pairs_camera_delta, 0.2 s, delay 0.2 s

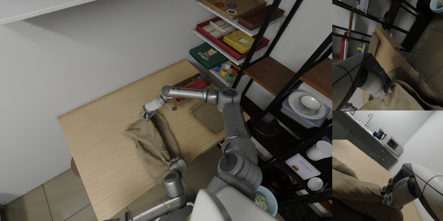R -124 49 1123, -37 60 71, -82 16 -56, 0, tips 16 37 135, 27 50 134, 7 55 136, -11 51 132. L 42 311 984, -40 13 91, -79 46 -41, 0, tips 17 -39 135, 19 -55 135, 8 -52 136, -12 -51 132. Base. Camera 1087, 2 -56 -83

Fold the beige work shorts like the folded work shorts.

R: position x=+23 y=-2 z=+27 rotation rx=-0.8 ry=-1.9 rz=+1.0 thumb thumb_x=+4 thumb_y=+30 thumb_z=-12 index index_x=-7 index_y=-12 index_z=-6 middle middle_x=-1 middle_y=-8 middle_z=-4 ring ring_x=+0 ring_y=+0 ring_z=+0 | L: position x=+9 y=+2 z=+14 rotation rx=-1.5 ry=-0.7 rz=+0.4 thumb thumb_x=+4 thumb_y=-31 thumb_z=-13 index index_x=+3 index_y=+17 index_z=-7 middle middle_x=-2 middle_y=+9 middle_z=-5 ring ring_x=+0 ring_y=+0 ring_z=+0 | base forward=+0 left=+0 turn_left=+0.0
